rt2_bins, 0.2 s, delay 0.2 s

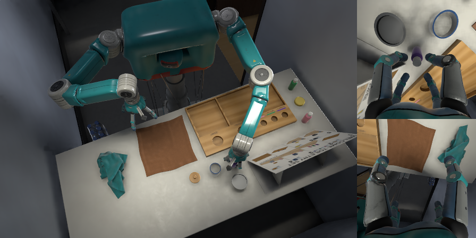R 371 -201 361, 1 1 -100, -43 -90 -1, 126, tips 0 -73 123, 72 0 123, 0 72 123, -72 0 123. L 589 194 123, 0 0 -100, 0 -100 0, 50, tips 0 32 123, 32 0 123, 0 -32 123, -32 0 123. Base. Camera 922 -74 1355, -44 3 -90, 19 98 -6

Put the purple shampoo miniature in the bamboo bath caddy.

0 128 128 128 128 128 128 0 128 128 128 128 128 128 128 128 128 128 128 128 128 129 102 128 128 128 153 128 128 128 128 128 128 128 128 128 128 128 128 128 128 128
